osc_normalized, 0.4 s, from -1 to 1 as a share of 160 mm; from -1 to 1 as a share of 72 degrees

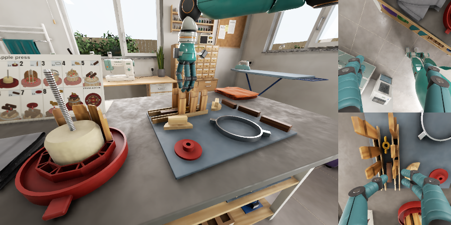R 472 -407 968, 6 -2 -100, -93 36 -6, 29, tips 0 -24 146, 12 22 146, -12 23 147. L 275 392 1181, 0 0 -100, 0 -100 0, 126, tips 0 75 145, 12 -74 147, -12 -74 147. Base. Head -42 26. Camera 176 -62 1071, 67 -61 -44, -67 -74 0

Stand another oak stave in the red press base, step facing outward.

[-0.009, 0.010, -0.223, 0.000, 0.000, 0.000, 0.78, 0.000, 0.032, 0.000, 0.000, -0.021, 0.000, 0.000, -0.030, 0.000, 0.000, 0.000, 0.000, 0.000, 0.000, 0.000, -1.00, 0.000, 0.000, 0.000, 0.000, 0.000, 0.000, 0.000, 0.000, 0.000, 0.000, 0.000, 0.000, 0.000, 0.000]
